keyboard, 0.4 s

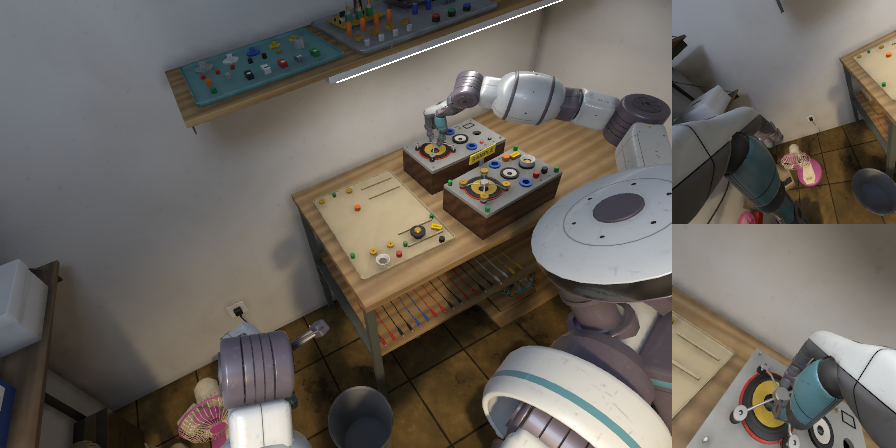R 239 784 1193, -1 100 1, -43 -1 90, 10, tips 22 36 153, 24 77 155, 9 55 79. L -232 651 308, 0 100 0, 69 0 -72, 119, tips 21 14 152, 30 -130 154, 6 -130 154. Base. Camera 944, -11 69 72, 99 16 0

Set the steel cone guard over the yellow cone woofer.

R> f2 x10
